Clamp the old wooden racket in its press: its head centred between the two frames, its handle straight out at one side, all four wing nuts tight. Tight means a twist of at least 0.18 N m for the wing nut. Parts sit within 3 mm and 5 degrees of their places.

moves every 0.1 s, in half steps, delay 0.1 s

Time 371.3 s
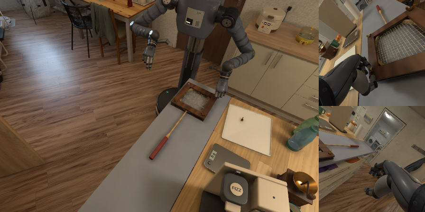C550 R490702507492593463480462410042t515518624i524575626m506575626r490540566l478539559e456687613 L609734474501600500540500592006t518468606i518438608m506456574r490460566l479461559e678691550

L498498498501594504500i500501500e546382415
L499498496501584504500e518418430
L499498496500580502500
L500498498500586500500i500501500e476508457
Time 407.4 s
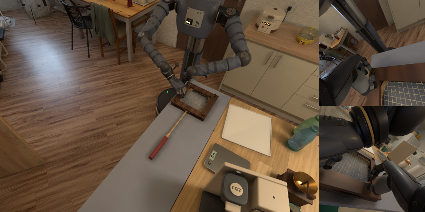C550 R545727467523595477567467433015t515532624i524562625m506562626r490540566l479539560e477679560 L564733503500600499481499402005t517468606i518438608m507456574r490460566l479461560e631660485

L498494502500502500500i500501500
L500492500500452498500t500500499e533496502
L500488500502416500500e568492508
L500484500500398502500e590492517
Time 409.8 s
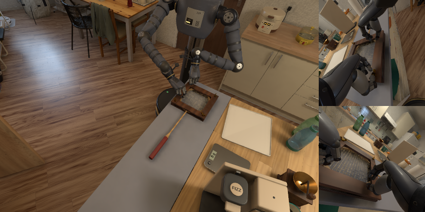C550 R545727467523595477567467433015t515532624i524562625m506562626r490540566l479539560e477679560 L565731502500600500504500600005t517467607i518439608m507456574r490460566l479461560e646699519

hold
hold
hold
L498500500
hold
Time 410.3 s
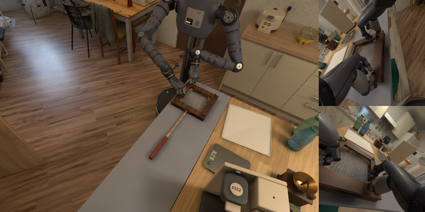C550 R546727467523595477567467433015t515532624i524562625m506562626r490540566l479539560e477679560 L565731503500600500505500600005t517467607i518439608m507456574r490460566l479461560e645699519

hold
L500506500500526500500
L500512500500558500500
L500508498500584500500
L500502498500602502500e584408457
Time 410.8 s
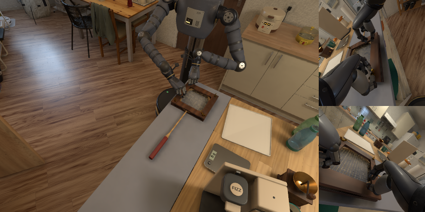C550 R545727467523594477567467433015t515532624i524562625m506562626r490540566l479539560e477679560 L565733503501600500525500597005t517467607i518439608m507456574r490460566l479461560e651695517

L500500498502610502500
L500500498502610500500t500500499i500499500
L498500498500600502500i500499500
L498498498503588504500i500501500
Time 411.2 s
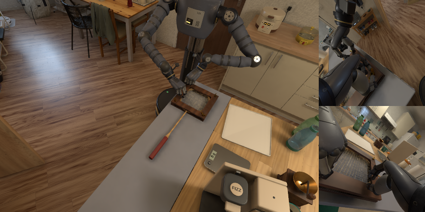C550 R546727467523595477567467433015t515532624i524562625m506562626r490540566l479539560e477679560 L564733502502600500587498549006t518468607i518438608m507456574r490460566l479461560e665676508

L500498498502582502500i500501500e491442459
L498498498500578502500
L498498498500576502500
L498498498502578502500t499499500
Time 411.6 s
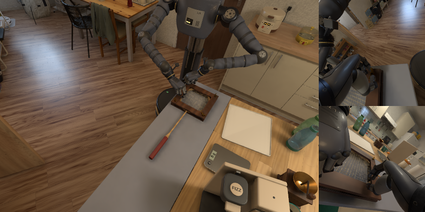C550 R546727467523595477567467433015t515532624i524562625m506562626r490540566l479539560e477679560 L564733503501600499599499487006t518468606i518438608m507456574r490460566l479461560e664664500

L498498498502586500500
L496500501500596500500
L496500501500606502500i500501499
L496498503502614500500
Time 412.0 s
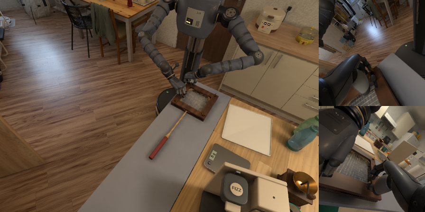C550 R546727467523595477567467433015t515532624i524562625m506562626r490540566l479539560e477679560 L564733503501600499571499429006t518468606i518438608m507456574r490460566l479461560e653664494

L496498503502612498500t498500500e401504469
L496498503502606500500
L498498502500590500500i500501500
L500498502500568498500
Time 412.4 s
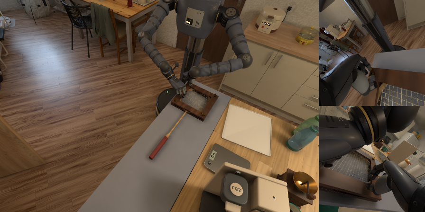C550 R546728467523595477567467433015t515532624i524562625m506562626r490540566l479539560e477679560 L564733503499600500496500400005t518468606i518438607m507456574r490460566l479461560e634666488

L500496502500526498500
L498494500500476498500e516494499
L500490500500434500500t499499500
L502486498500406500500
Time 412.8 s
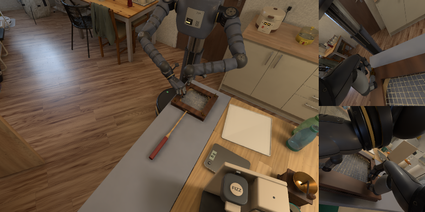C550 R545727467523595477567467433015t515532624i524562625m506562626r490540566l479539560e477680560 L563733503500600499477499403006t517468606i518439608m507456574r490460566l479461560e629665487

L502486498500390500500i500499500e595490522
L502486498500384500500t501500500e600482527
L502488498500390502500e593482532
L502494500500400502500
